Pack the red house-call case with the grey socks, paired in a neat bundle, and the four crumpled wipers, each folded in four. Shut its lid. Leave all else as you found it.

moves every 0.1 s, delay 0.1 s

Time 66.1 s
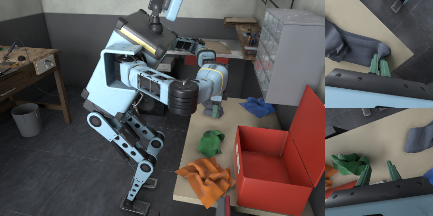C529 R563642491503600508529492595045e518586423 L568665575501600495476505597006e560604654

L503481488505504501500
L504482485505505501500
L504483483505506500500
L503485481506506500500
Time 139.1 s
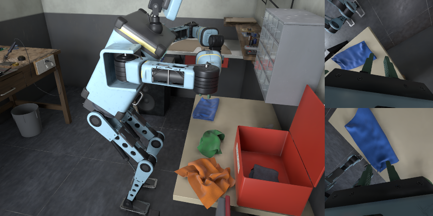C529 R558642535506600507573500432040e541583455 L578637594497599490588507548030e549581671

R504509507499517502500 L505500508500503499500
R504508507499517502500 L503500504
R504508507499517502500
R503509508500517502500
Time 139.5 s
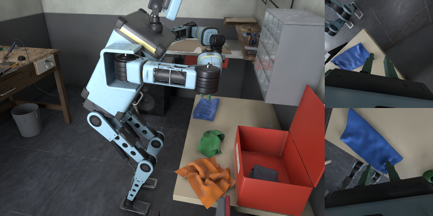C529 R560646538505600504554501416040e543586460 L580637596498599490589507545030e547582672

R504509508500517502500
R504509508499517502500
R504508507499518502500
R503508507499517502500
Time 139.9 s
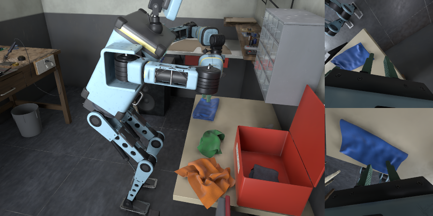C529 R562650541503600502530502404040e544588465 L580637596498599490589506546030e547582672

R503509507499517502500
R503509508499517501500
R504509508499518501500
R503510507499517502500e502505509
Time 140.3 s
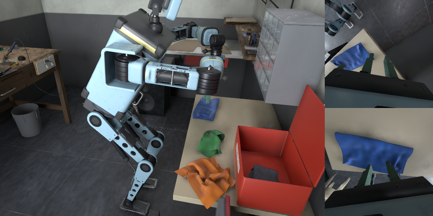C529 R563653544501600501504501400040e545591470 L580637596498599490589506546030e547582672

R503512506500517502500e502505508
R503514506500517500500
R502514507500517500500
R501512505500514500500
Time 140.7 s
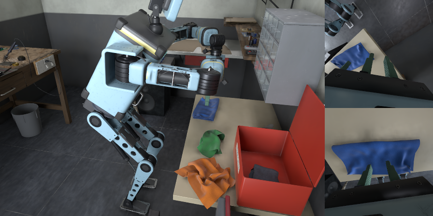C529 R564659547499600500478500402040e546594473 L580637596498599490589506546030e548582672

R501509503500509500500
R501504502500504500500
hold
R500500500
